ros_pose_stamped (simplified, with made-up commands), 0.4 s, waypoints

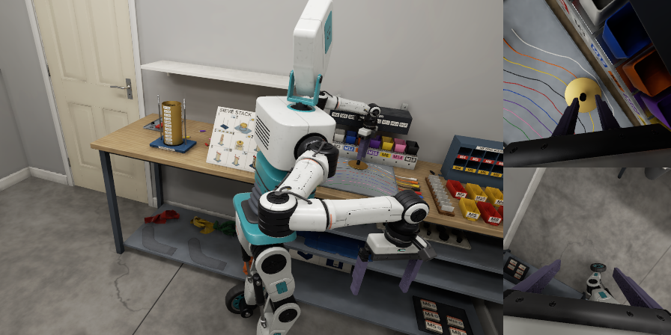R 130 -522 113, 0 0 -100, -99 13 0, 128. L 621 336 61, 0 0 -100, 86 51 0, 40. Base. Camera -384 -990 750, 25 85 -46, 97 -24 7
right_pose: {position: {x: 0.1304, y: -0.5217, z: 0.1133}, orientation: {x: 0.660, y: -0.751, z: -0.001, w: 0.002}}
right_gripper: {position: 0.1280}
left_pose: {position: {x: 0.6211, y: 0.3361, z: 0.0614}, orientation: {x: -0.493, y: -0.870, z: -0.001, w: 0.001}}
left_gripper: {position: 0.0396}
base: {forward: 0.0000, left: 0.0000, turn_left: 0.000}

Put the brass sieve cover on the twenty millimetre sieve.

left_pose: {position: {x: 0.6102, y: 0.3326, z: 0.0295}, orientation: {x: -0.496, y: -0.868, z: -0.001, w: 0.001}}
